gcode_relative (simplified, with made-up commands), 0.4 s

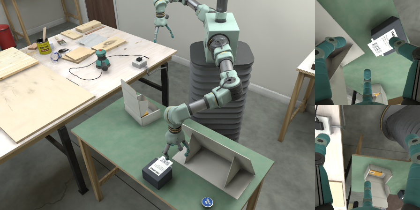R 395 -271 381, 0 0 -100, -50 86 0, 142, tips 0 -82 147, 71 41 147, -71 41 147. L 286 689 214, 0 -1 -100, 70 72 -1, 91, tips 0 53 146, 46 -27 146, -46 -27 146. Base. Camera 274 1615 1236, 7 -78 -62, -100 -6 -4

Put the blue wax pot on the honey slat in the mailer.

T1 G91 G1 X0.3 Y0.2 Z-0.1
T2 G91 G1 X-7.8 Y24.9 Z-65.2 A0.1 B-0.1 C0.6 S91.4
